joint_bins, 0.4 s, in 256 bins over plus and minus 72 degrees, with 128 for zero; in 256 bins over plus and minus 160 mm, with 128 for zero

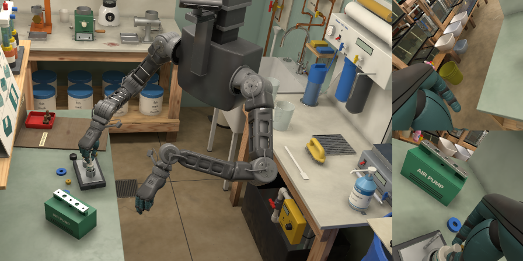R joints 0 35 -20 116 20 -66 21, 481 -224 121, 2 -1 -100, 98 20 1, 2, tips 15 34 124, 16 58 126, 7 45 63, -10 43 55. L joints 30 38 -43 110 18 -82 56, 553 202 188, 1 1 -100, -98 -18 -1, 16, tips 15 -25 124, 15 -69 126, 7 -43 74, -10 -40 66. Torso joints 631. Base. Camera 1422 1078 1342, -66 -52 -54, -68 73 12

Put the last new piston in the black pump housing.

128 127 127 126 127 130 128 0 128 128 128 128 128 128 128 128 128 128 128 128 128 128 128 128 128 128 128 41 128 128 128 128 128 128 128 128 128 128 128 128 128 128 128 128
